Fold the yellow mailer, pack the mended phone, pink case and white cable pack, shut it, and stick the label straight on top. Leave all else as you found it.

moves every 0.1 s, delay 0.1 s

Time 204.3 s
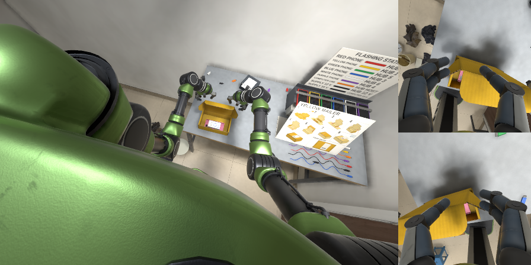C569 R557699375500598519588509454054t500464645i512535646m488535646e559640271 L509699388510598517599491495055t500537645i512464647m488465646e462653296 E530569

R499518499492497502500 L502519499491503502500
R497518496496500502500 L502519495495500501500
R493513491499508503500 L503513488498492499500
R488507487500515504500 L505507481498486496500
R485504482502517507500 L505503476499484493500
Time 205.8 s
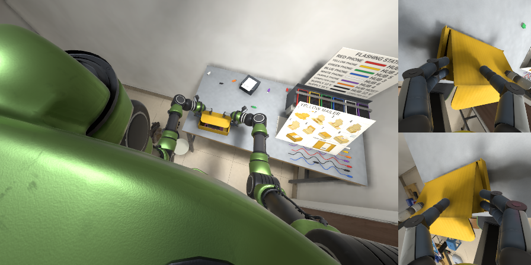C569 R547717357469589533581543460055t500463645i512535646m488536647e559650250 L508717367544589513590457493056t500537645i512464647m488463647e457655278 E530569

hold
R499502497t500501500
Rt500501500 Lm500504500
Rt500501501
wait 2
Rm500497500 L493491506499497497500t500508500i500492500m500495500
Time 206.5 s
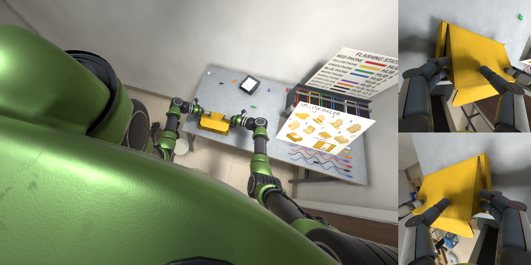C569 R547720355464586535582547467055t500463646i512535646m488536647e560650250 L507720365549586512587453486055t500537645i512464647m488464647e457655278 E530569

L488482514499495494500t500517500i500483500m500484500
L492475523499497497500t500521500i500479500m500475499
R499499499499501500500 L503475527500501504500m500480499
R500497496494504498500 L517483527500506512500m500490500
R501495493489509495500t500502499 L527492523500509517500m500498500
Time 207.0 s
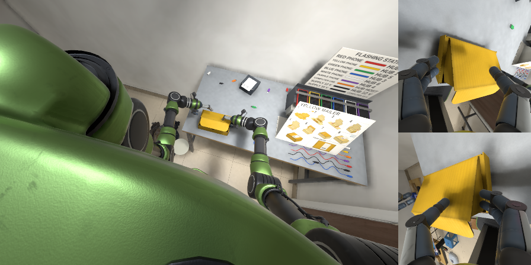C569 R547720355465587535581547466055t500463646i512535646m488536647e560650251 L506712373549586512587452489097t500557646i512444647m488442647e457655283 E530569

R501493491485512493500 L534499520499510519500m500501500
R501492491484514492500 L536501518500510520500
R501491491484514493500m500501500 L536502518500511520500
R500492491484515494500m500502500 L536502518500511520500
R499492492486517495500 L536503517499511520500
